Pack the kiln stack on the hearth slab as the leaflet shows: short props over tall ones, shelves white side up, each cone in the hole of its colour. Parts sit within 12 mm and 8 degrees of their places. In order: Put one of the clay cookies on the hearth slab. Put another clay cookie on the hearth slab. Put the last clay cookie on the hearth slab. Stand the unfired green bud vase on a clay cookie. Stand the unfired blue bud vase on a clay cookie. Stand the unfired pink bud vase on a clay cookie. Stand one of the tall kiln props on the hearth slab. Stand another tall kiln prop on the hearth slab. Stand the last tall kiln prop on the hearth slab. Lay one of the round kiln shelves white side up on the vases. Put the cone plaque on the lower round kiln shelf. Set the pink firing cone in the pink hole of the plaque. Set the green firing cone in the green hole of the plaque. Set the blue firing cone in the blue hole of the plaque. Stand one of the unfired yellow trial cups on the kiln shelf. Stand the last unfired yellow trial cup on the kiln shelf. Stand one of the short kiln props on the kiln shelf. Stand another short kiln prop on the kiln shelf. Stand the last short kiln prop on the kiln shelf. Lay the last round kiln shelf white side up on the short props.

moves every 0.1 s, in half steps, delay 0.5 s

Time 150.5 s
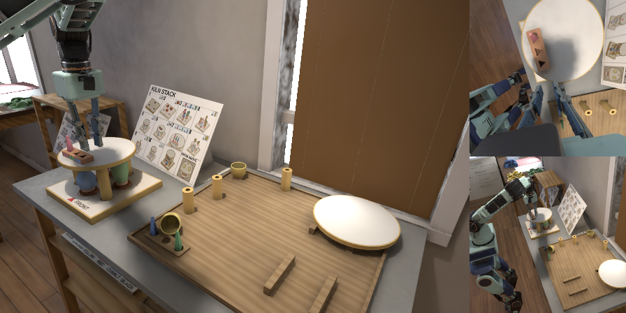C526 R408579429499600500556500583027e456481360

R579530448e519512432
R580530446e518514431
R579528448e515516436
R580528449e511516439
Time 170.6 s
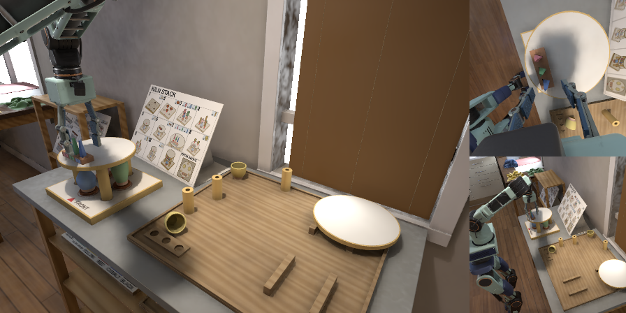C526 R397583437500600500555500583068e449484373

R586526460516518513500e547526388
R585528461516520516500
R585528461516518516500
R586528460516518516500e525546386
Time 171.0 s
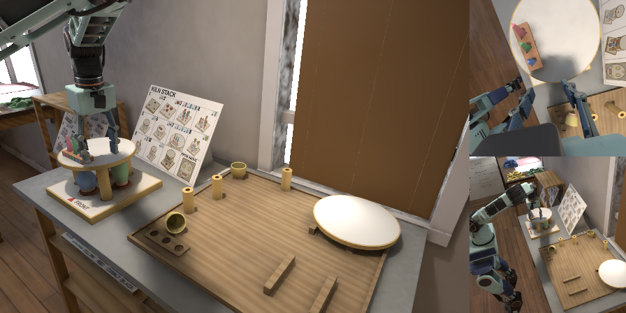C526 R413586430493599508562498578068e460485357

R585528461516518513500e517552389
R585528461516518513500e510560396
R582530461513516513500e504564408
R579534463510514510500e500564425
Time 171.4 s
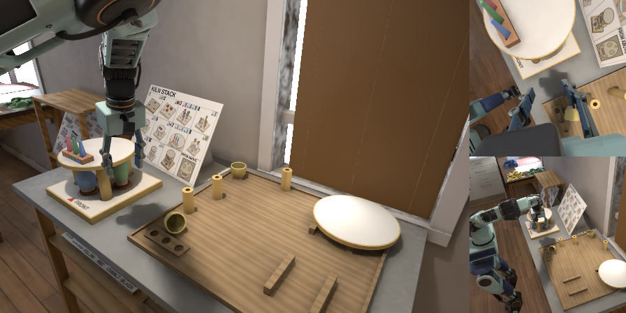C526 R432592421483596521573497568068e471490332

R567534471509510508500e497552443
R549530478505508506500e497540461
R528522487
R512514495500502500500
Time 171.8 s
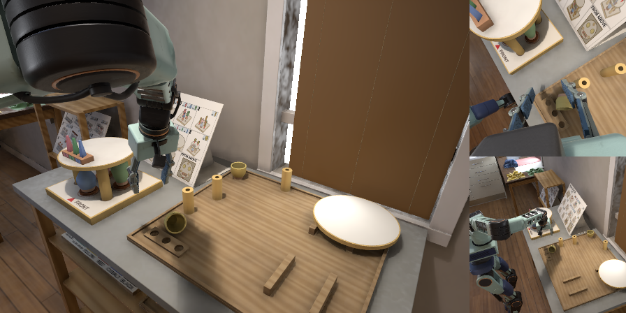C526 R452599412477591536582498558068e475502307

hold
hold
hold
R502514499500502500500
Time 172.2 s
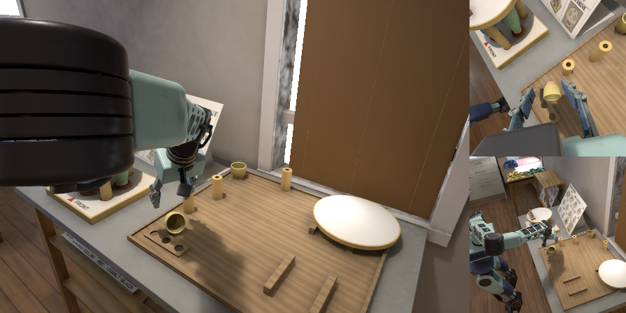C526 R465605406474587542586500552068e474515294

R502528496500506500500
R500542497502508499500
R500548500502508499500
R502544499
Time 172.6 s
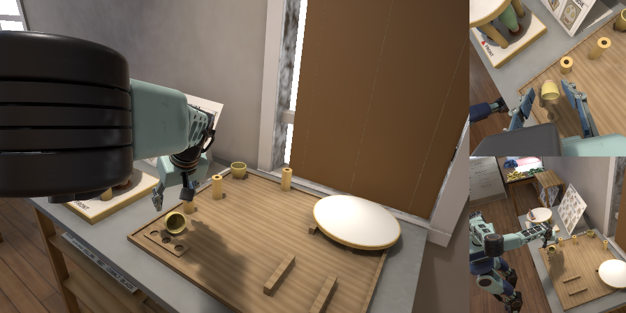C526 R465607405475587542586500551068e474516293

R502536499500502500500e504524505
R500528500
R500520500
R500512500
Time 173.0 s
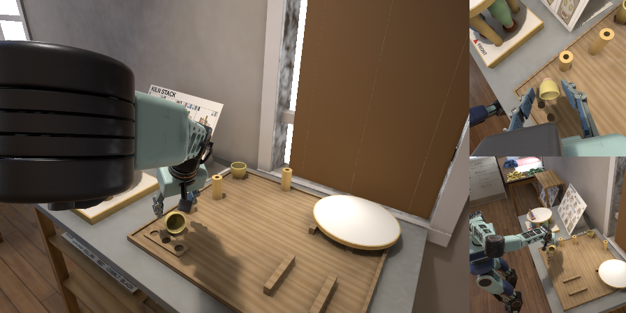C526 R466614405477587544588499548068e474518293

R500506500
hold
hold
R500500500500500500470
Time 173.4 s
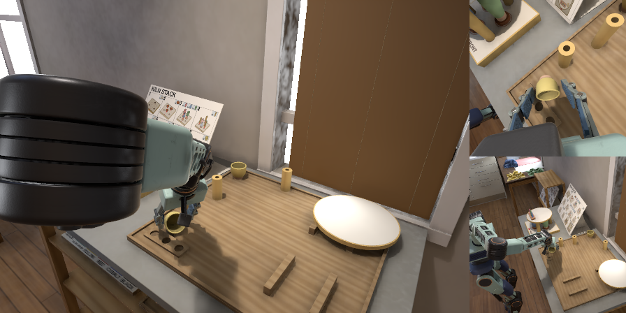C526 R466621405477587545589500546068e475522294

hold
hold
hold
hold
hold
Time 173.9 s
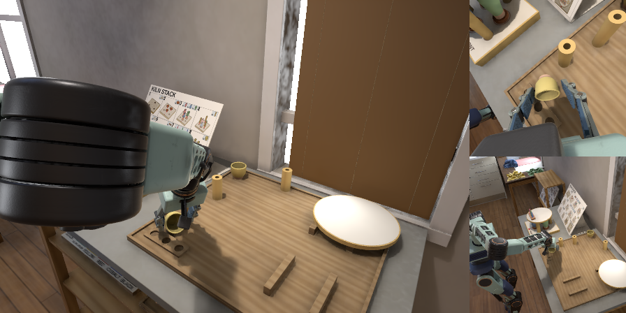C526 R466622405477587545589499546068e475523295

hold
hold
R500484500
R497464503499500498500
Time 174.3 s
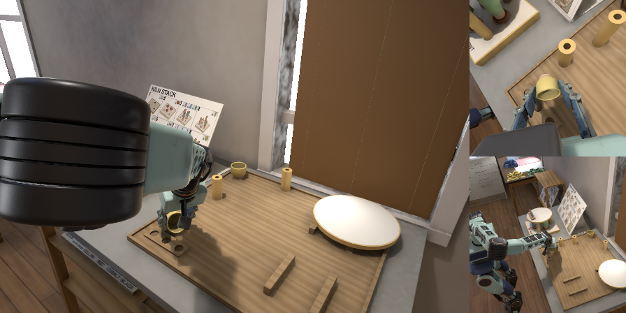C526 R466622405477587545589500546054e475523295

R488442510495494494500e499450514
R477428519493488488500e498432535
R467426530486484480500e497412562
R455430540482480476500e495408588
R447440546481476474500
R447450546480474473500
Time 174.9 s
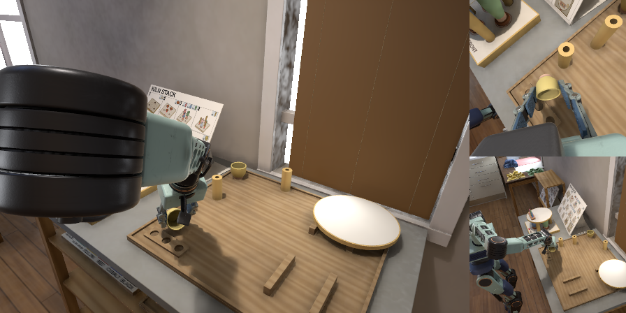C526 R466619405478587544589499546054e475520295

R447456549480474470500
R447464549480474470500e465448620
R446470547480474470500e460464618
R449470548481474471500
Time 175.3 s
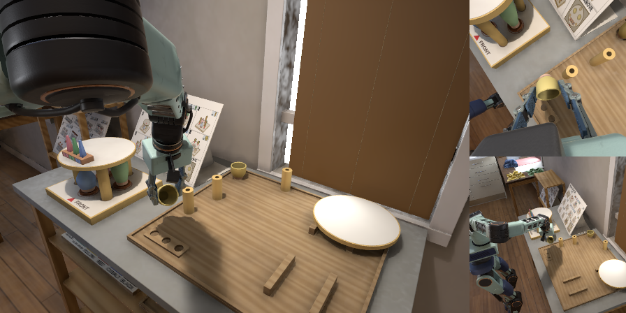C526 R458603411486593533582492557054e474502308

R449470548481474471500
R449470548480474470500
R447470549480474470500e433492607
R446468550480474470500e429502603
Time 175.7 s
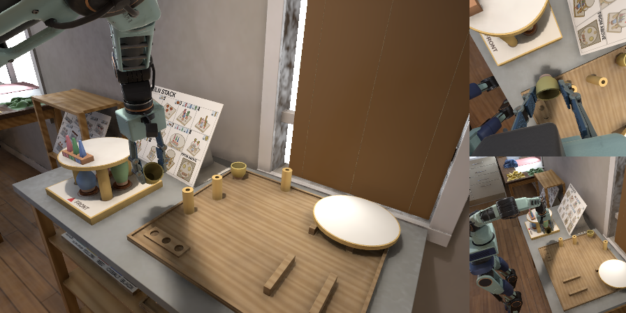C526 R446593422503598517566486573054e468487334

R443470550480474470500e420508600
R435470556481474471500e410514598
R433474561483476473500e406522591
R435482559485480476500e409528581
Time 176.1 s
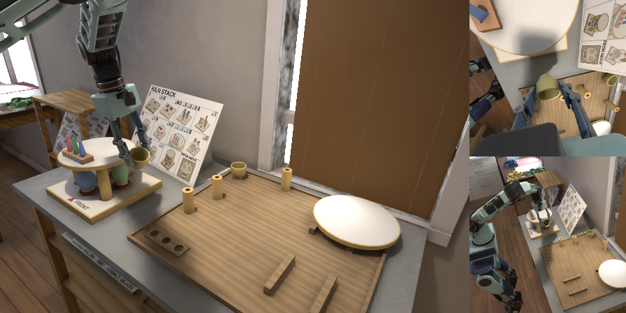C526 R435587433523597504547485587054e456481359

R449500545490484482500e429530559
R467514530495490488500e454528538
R487514513499494496500
R497508503
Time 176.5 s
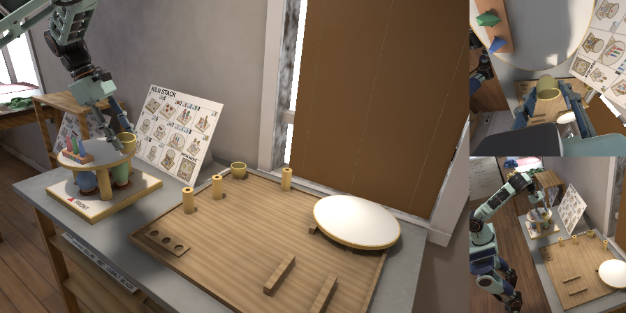C526 R422580445544590496526491596054e439483382

hold
R500500500500500500500
hold
hold
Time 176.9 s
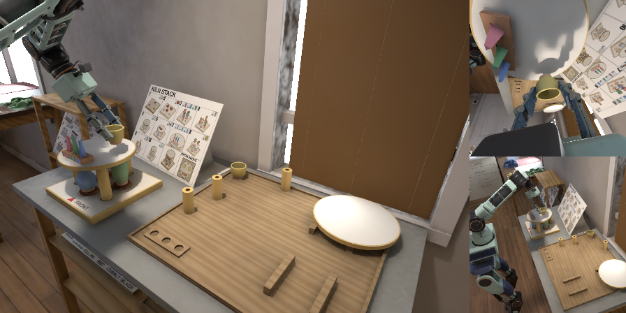C526 R410579455557582494514498599054e423489396

hold
R500504500
R498508501
R498512501
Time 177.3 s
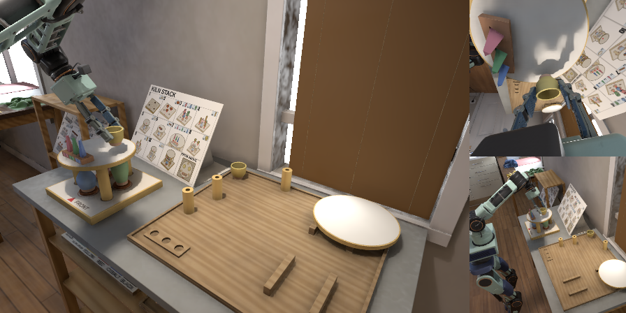C526 R410580455557582495512498599054e423490397

R497512500
R497510500
R500510500
R500510500
R500510500
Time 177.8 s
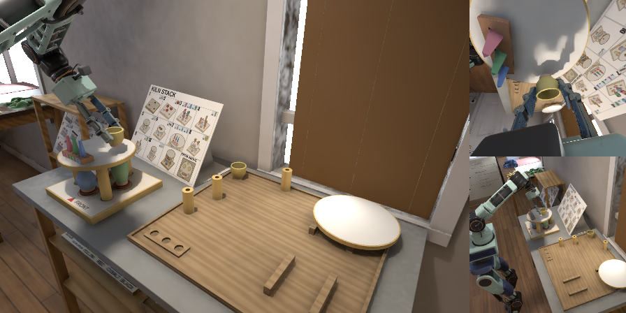C526 R410581455557582495512498599054e423490397

R500510500
R500508500
R500506500
R500506500
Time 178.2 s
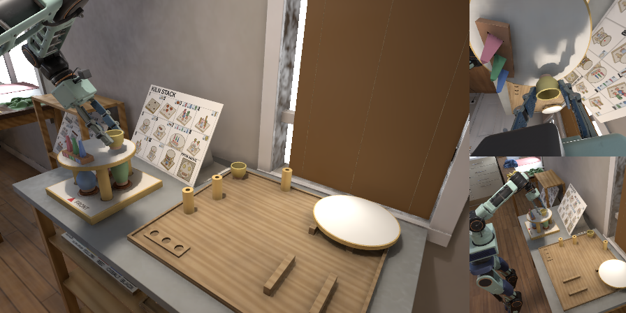C526 R409583455558582495512498599054e422491398

R500506500
R500506500
R500500500
hold
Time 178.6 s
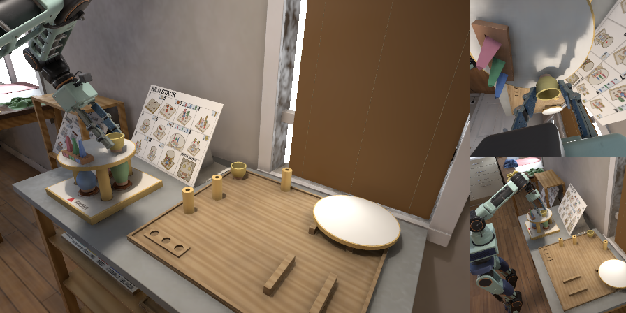C526 R409586455557582495512498599054e422493398

hold
hold
hold
hold
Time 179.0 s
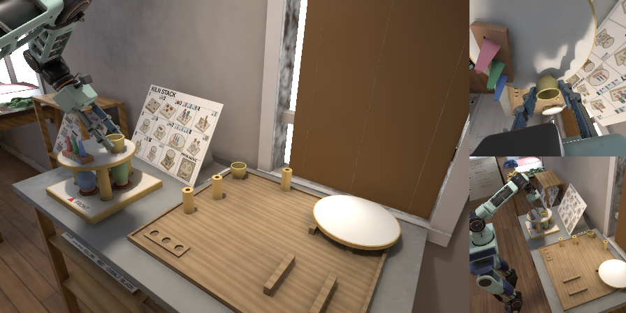C526 R409586455558582495512498599054e422493399

R500500500500500500515
hold
hold
hold
R500498500
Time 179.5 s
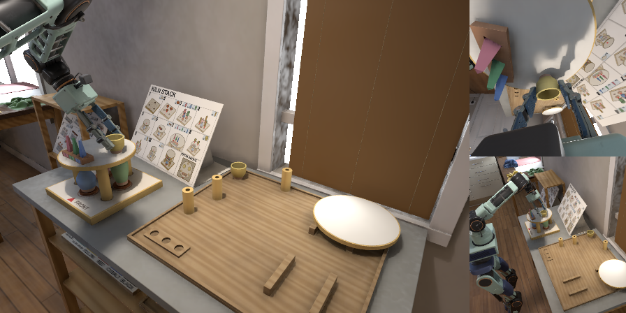C526 R409586455557582495512498599054e422493399

R493488501
R483474501
R476456502
R478444502
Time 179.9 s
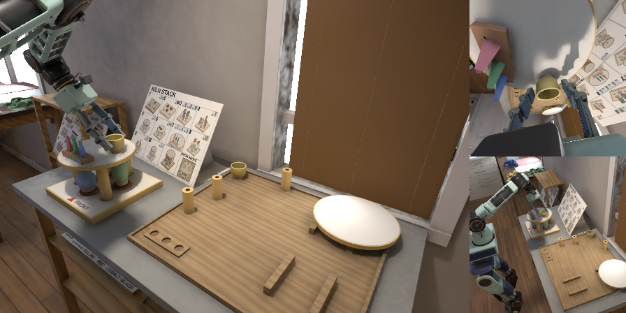C526 R409586455557582495512498599069e422493399

R488440502
R504446502501502502500e504478486
R531458506505508506500e526482478
R560470513509512511500e544482469
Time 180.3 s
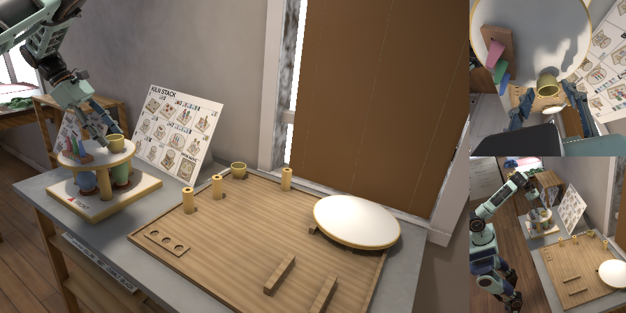C526 R407582455557582495512498599069e421491398

R581480519514516517500e561484460
R592488520518520522500e568490454
R598490520520524525500e573494447
R600488521525528526500e573498444
